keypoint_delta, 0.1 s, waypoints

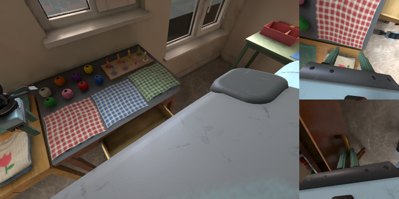R 62 698 144, -36 78 51, 45 63 -64, 10. L -442 465 221, 1 100 0, 58 -1 -82, 60. Base. Head -35 53. Camera 1368, 0 80 60, 100 0 0

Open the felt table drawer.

R508496489509517485500502495 L500500500500499499502499500 B500500500
